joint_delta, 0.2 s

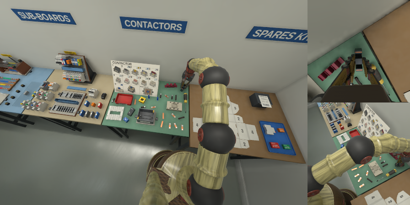R joints -18 52 16 61 0 50 29, 747 237 56, 0 0 -100, -19 -98 0, 24. Torso joints 257. Camera 43 223 929, 42 20 -88, 43 -90 0

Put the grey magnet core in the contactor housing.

R472431530573500469402495
